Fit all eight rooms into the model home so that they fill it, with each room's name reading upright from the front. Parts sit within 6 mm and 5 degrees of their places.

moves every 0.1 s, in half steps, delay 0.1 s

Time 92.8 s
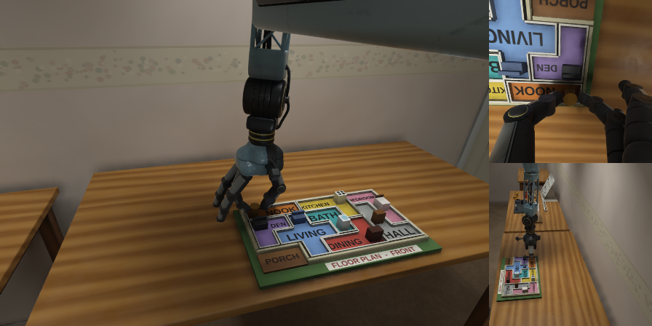C527 R513609395496600498403495476029t500472676i530596676m500525678r470596676e527425395

R500478500t500487500i500523485m500512500r500516490
R500460500t500488500m500511500r500513491
R501444499t500492500i500510492m500508500r500510492
R500424500r500511491
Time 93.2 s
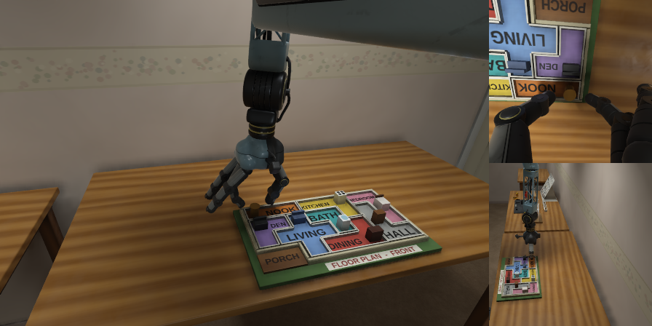C527 R513603395495600498403495476056t500459676i530619661m500539678r470616664e526421394

R500410500i500504497
R499400499r500505496
R499402499r500505496
R500414500r500503497
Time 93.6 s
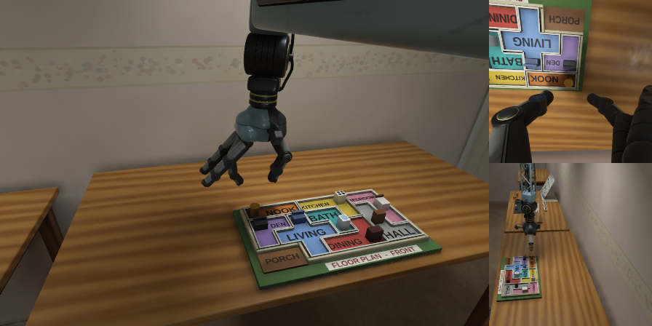C527 R513585395495600499403495476062t500456676i530624658m500542678r470623659e525404387

R499428501i500501499e475434449
R501450501
R499470501r500503497
R501490499i500502498
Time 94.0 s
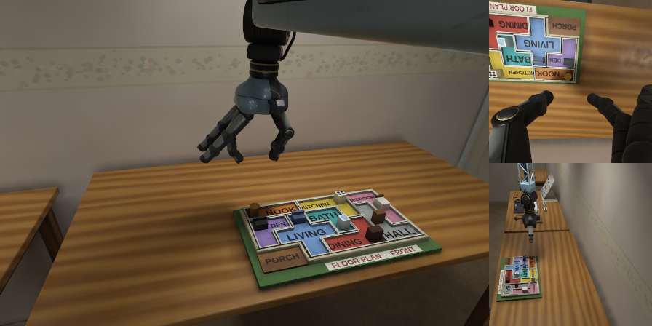C527 R513572395495600499403495477062t500456676i530623658m500542678r470622660e523390377

hold
Rr500504496
hold
hold
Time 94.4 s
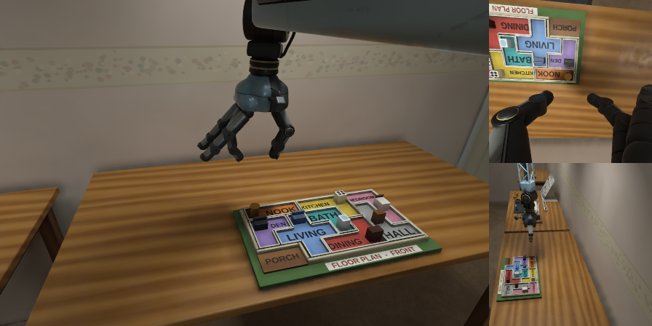C527 R513571395496600498403495476062t500456676i530623659m500542678r470622660e522388376

hold
hold
hold
hold
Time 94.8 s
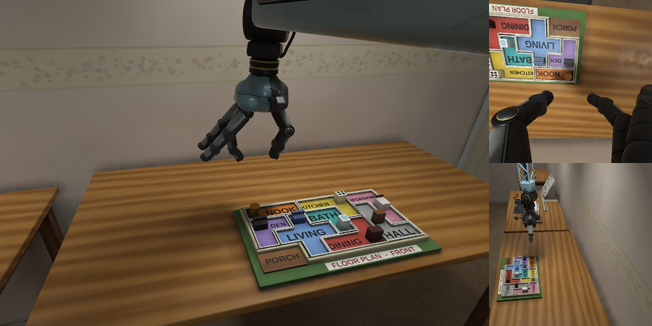C527 R513571395496600498403495476062t500456676i530623659m500542678r470622660e522389376

hold
hold
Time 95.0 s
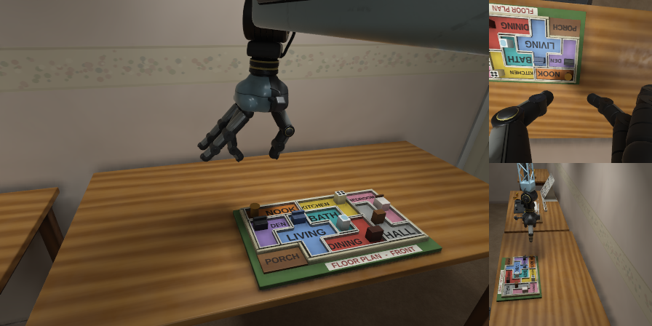C527 R513571395496600498403495476062t500456676i530623659m500542678r470622660e522389376

hold
hold
hold
hold
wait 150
done
